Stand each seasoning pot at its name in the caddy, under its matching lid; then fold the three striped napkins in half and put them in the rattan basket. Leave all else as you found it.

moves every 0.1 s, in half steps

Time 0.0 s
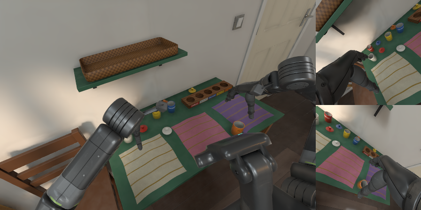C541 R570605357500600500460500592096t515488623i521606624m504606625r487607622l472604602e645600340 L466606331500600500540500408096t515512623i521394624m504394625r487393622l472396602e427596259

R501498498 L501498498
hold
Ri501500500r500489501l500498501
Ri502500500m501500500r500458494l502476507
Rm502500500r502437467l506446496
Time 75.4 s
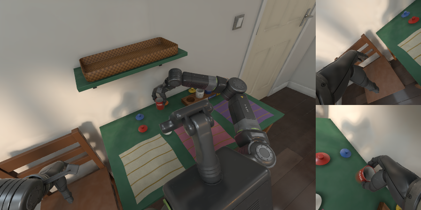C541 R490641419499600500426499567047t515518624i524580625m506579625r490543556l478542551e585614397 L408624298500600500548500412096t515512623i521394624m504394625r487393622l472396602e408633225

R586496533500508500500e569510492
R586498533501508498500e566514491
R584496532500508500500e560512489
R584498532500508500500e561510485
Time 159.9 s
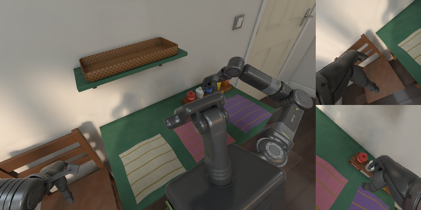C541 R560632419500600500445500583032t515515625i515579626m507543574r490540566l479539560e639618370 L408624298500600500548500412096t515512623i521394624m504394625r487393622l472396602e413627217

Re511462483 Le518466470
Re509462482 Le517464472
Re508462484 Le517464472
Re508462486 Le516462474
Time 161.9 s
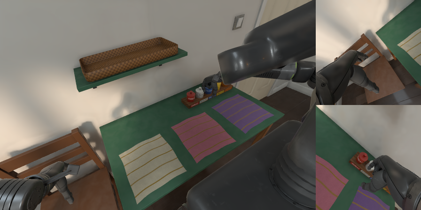C541 R560632419500600500445500583032t515515625i515579626m507543574r490540566l479539560e643578360 L408625298500600500548500412096t515512623i521394624m504394625r487393622l472396602e423584198

R500498500e497468497 L500496500e501456496
Re494464498 Le501452498
Re494462500 Le498450499
Re494466500 Le497454501
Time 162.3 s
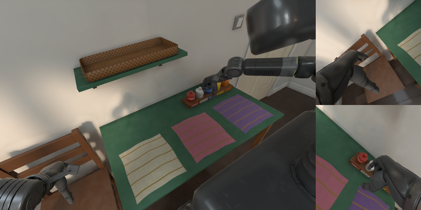C541 R560632419500600500445500583032t515515625i515579626m507543574r490540566l479539560e641571360 L408624298500600500548500412096t515512623i521394624m504394625r487393622l472396602e423574198

Re494472500 Le497460501
R500498500e494474500 L500496500e497460501
R500496500e494472500 Le497458503
Re494472500 Le496458505
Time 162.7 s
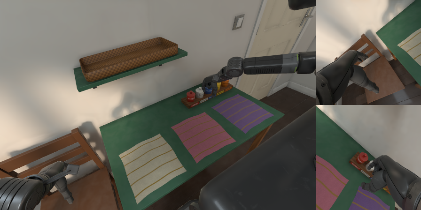C541 R560632419500600500445500583032t515515625i515579626m507543574r490540566l479539560e640565360 L408624298500600500548500412096t515512623i521394624m504394625r487393622l472396602e423566198

Re494476500 Le496464505
Re496480500 Le496472505
R500498500e496486500 L502498501e499480504
Re498490499 Le499484504
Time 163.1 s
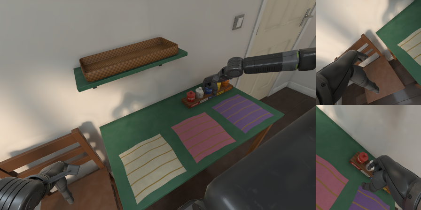C541 R560632419500600500445500583032t515515625i515579626m507543574r490540566l479539560e639561360 L408624298500600500548500412096t515512623i521394624m504394625r487393622l472396602e422560199

L499494502
hold
hold
hold
hold
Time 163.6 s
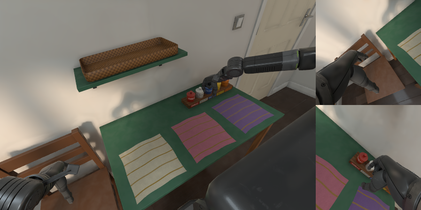C541 R560632419500600500445500583032t515515625i515579626m507543574r490540566l479539560e639560360 L408624298500600500548500412096t515512623i521394624m504394625r487393622l472396602e422558200

Rt500498500i501503500m500500502
Rt500491501i503511501m499502517
Rt500482500i505517501m498521540
Rt501479499i506521499m499545546
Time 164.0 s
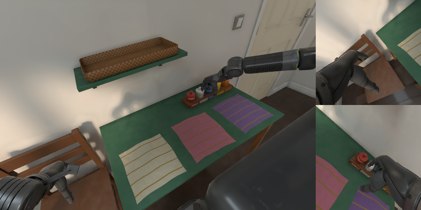C541 R560632419500600500445500583058t515501625i519594627m505554607r490540566l479539560e639560360 L408624298500600500548500412096t515512623i521394624m504394625r487393622l472396602e422558200

Rt501483497i506513498m501553530
Ri504508498
Rt500496499m501521500
hold
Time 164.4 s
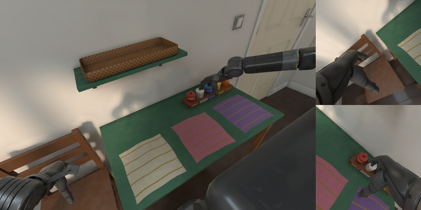C541 R560632419500600500445500583096t515488623i524606624m506603626r490540566l479539560e639560360 L408624298500600500548500412096t515512623i521394624m504394625r487393622l472396602e422558200

hold
hold
Lr500502501
Li501500500m501500500r500525500l501510505
Li502500500m502500500r501555484l504540505
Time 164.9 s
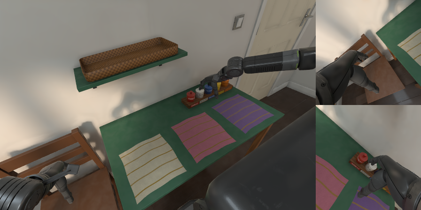C541 R560632419500600500445500583096t515488623i524606624m506606625r490540566l479539560e639560360 L408624298500600500548500412096t515512623i521394624m504394625r487402623l472398604e422558200

Li502500500r502558458l507561483
Lr502535448l506549456
Lr501510464l503521458
Ll500503478
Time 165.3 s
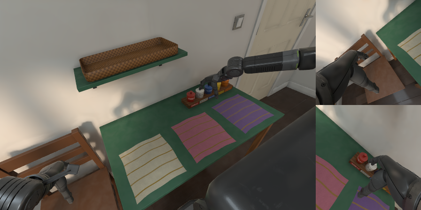C541 R560632419500600500445500583096t515488623i524606624m506606625r490540566l479539560e639560360 L408624298500600500548500412096t515512623i523394624m506394625r490460570l479462568e422558200

Ll500499492
E500503
Ll500499497 E500521
E501549
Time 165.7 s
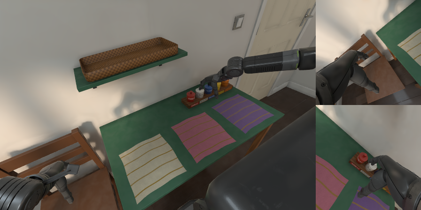C541 R560632419500600500445500583096t515488623i524606624m506606625r490540566l479539560e639560360 L408624298500600500548500412096t515512623i523394624m506394625r490460567l478461560e422558200

E501575
Ll501500500 E501582
E501567
hold
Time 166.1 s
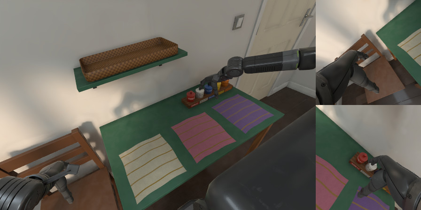C541 R560632419500600500445500583096t515488623i524606624m506606625r490540566l479539560e639560360 L408624298500600500548500412096t515512623i523394624m506394625r490460567l479461560e422558200

hold
hold
hold
hold
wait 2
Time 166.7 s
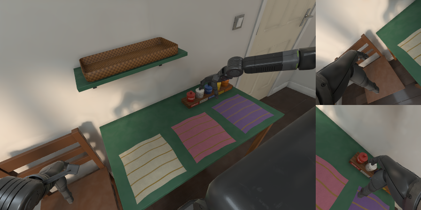C541 R560632419500600500445500583096t515488623i524606624m506606625r490540566l479539560e639560360 L408624298500600500548500412096t515512623i523394624m506394625r490460567l479461560e422558200

R501500496i500499500 L511500504t500499500
R501504492t500502501i500498501m500498500 L525504514t500498501i500501501m500502500
R504506484499502502500t500505501i500496501 L542508524t500496501i500504501r500500499l500500499
R503510480t500501501 L556512532501502498500t500497501i500503501m500502500l500501500
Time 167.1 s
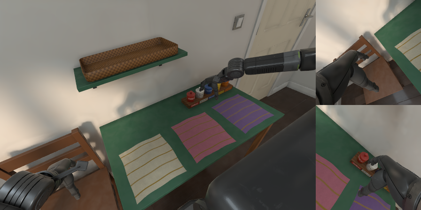C541 R560633416499600500445499584096t515491624i524602625m506604625r490540566l479539560e640561360 L414625301500600500548500412096t515509624i523399626m506395625r490460566l479461559e421557202

R505512474499504502500t500503501 L573514540m500502500l501500500
R505514470t500504501i500498500m500498500 L581516545t500498500i501498499m500503500l501500500
R505514470499504502500i500498500m500495500 L586518549t500496501i501498499m500501500
R505514470499504502500t500503500i500496500 L586518549503502499500t500491502i500501500m500503501r500500499l500500499
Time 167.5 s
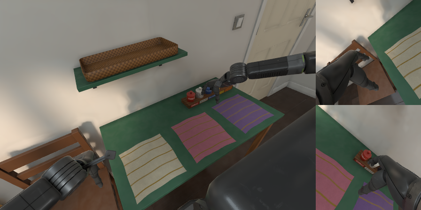C541 R561636411498600500447499585090t515495625i524599625m506601625r490540566l479539560e642562357 L430629310501600501547500412091t515506625i523402627m506398625r490460566l479461559e415554216

R506516468499504502500m500495500 L588518550t500498500i500499499m500504500r501500500l500500501
R506514468499504502500t500502500m500499500 L587518548t500499499m500505500l500500501
R506514466t499500500i500499500m500499500 L589518548501502498500r500500501
R504514467499504502500t499503500i500496500m500495500e509496493 L587518548t500498499i501499498m500504500
